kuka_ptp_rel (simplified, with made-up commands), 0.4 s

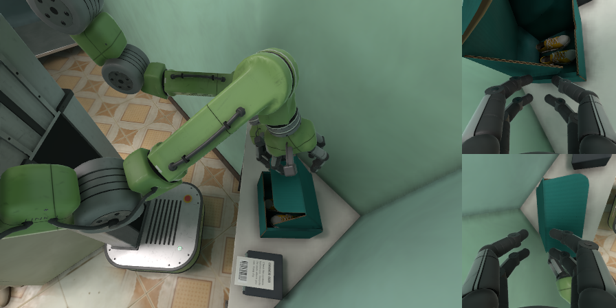R joints -29 -14 50 87 125 121 -17, 519 -21 274, 48 0 -88, -88 1 -48, 33, tips 19 -24 147, 18 25 147, -18 25 147, -18 -25 147. L joints -3 -25 34 85 50 -69 5, 514 62 129, 54 -47 -69, -79 -1 -61, 30, tips 17 28 149, 18 -18 147, -18 -18 147, -18 18 147. Torso joints 756. Base. Camera 352 -270 701, 1 52 -85, 100 5 4

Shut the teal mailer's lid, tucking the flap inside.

R: PTP_REL {A1 -0.34, A2 -0.94, A3 -4.19, A4 2.01, A5 3.43, A6 -7.30, A7 4.21}
R: GRIP(33.6)
L: PTP_REL {A1 -0.15, A2 1.24, A3 -1.33, A4 -1.86, A5 -0.21, A6 1.81, A7 -1.34}
L: GRIP(29.4)
L: SET_thumb({thumb_x 0.6, thumb_y -7.8, thumb_z -0.7})
